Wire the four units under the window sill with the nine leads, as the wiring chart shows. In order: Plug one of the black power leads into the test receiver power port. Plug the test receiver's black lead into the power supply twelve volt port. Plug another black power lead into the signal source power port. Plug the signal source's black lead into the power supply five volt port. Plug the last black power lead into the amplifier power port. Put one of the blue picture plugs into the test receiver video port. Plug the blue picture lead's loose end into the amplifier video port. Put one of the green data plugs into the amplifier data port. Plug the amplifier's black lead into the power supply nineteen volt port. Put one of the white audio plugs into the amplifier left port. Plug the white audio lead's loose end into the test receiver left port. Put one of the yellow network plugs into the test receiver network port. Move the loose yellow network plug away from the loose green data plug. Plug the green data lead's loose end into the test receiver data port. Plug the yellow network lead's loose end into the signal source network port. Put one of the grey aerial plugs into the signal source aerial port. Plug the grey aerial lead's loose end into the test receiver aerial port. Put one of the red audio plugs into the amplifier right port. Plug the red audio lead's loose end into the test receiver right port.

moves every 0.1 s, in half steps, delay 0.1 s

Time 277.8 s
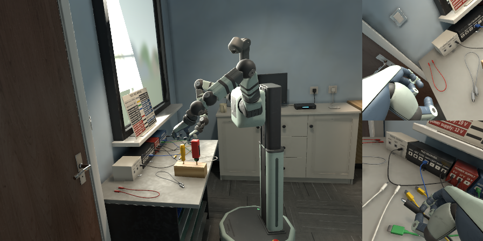C514 R501664701494588452403506523000t514530590i516545592m506537556r492535549e530563756 L492609565503599517599500485013t514479591i514442592m506463562r492466556e576527566

R447478534501558491500t501505498i501495497m500500499r500500499e480448428
R452482536499560492500t501506498i501494497m500500498
R453484538499564492500t501507497r500501498
R452486541499568492500m500500498
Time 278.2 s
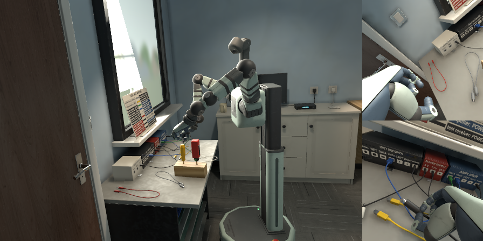C514 R491660708480588457420511559000t515530590i516545592m506538554r491535548e528555745 L492609565503599517599500485013t514479591i514442592m506463562r492466556e576527566

R452490543496570491500
R455496544494568491500
R457502543494568491500
R455508544493568492500
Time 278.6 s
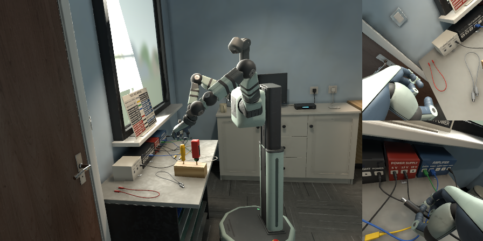C514 R478658719465588470467519593000t515530590i516545592m506538553r491536547e523554732 L492609565503599517599500485013t514479591i514442592m506463562r492466556e576527566

R453514545491566495500
R450522548492564497500
R450530548493558499500
R452536543494542500500
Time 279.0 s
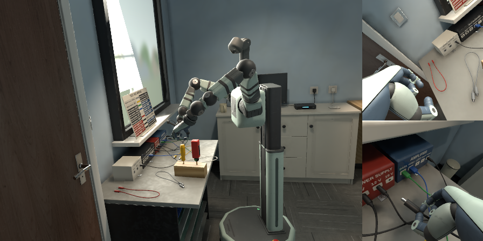C514 R466663729456588484515525596000t515530590i516545592m506538553r491536547e519563729 L492609565503599517599500485013t514479591i514442592m506463562r492466556e576527566

R460538533496522501500
R467538526498508501500
R474534521500502500500
R479530517t501504499i501496498
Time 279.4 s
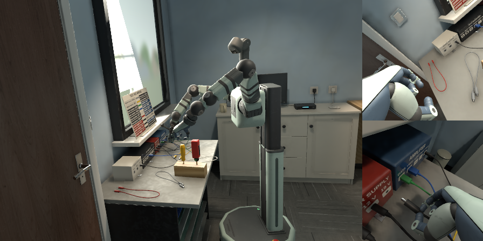C514 R459671735454588487525527593000t515530590i516545592m506538553r491536547e517572728 L492609565503599517599500485013t514479591i514442592m506463562r492466556e576527566

R481528512t500503499m500500501
R490520506m500500502r500500501
Rr500499502
R501500504m500500502
